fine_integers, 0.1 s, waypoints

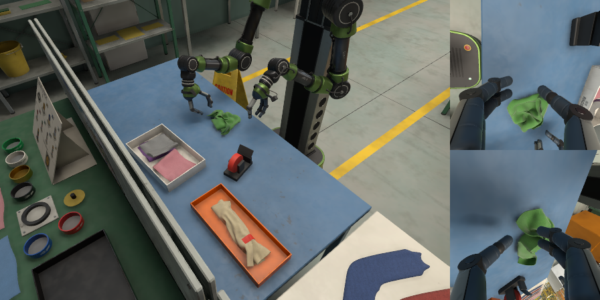R 555 -105 64, -37 37 -85, -91 1 40, 39, tips 0 -29 145, 12 28 147, -12 28 147. L 429 129 107, 30 2 -95, 95 6 30, 40, tips 0 29 145, 12 -28 147, -12 -28 146. Base. Camera 1140 888 944, -40 -57 -72, -80 60 -3
55549,-10477,6380,20159,-22209,-8532,3939,0,-2859,14542,1152,2758,14669,-1152,2822,14673,42872,12892,10667,19903,21297,3359,4030,0,2938,14533,1151,-2824,14712,-1151,-2780,14630,0,0,0

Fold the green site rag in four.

54901,-10437,4219,20229,-22248,-8480,3743,0,-2838,14548,1151,2720,14674,-1152,2722,14673,42862,12903,10662,19955,21238,3223,4059,0,2847,14452,1151,-2790,14705,-1152,-2822,14671,-29,-48,1
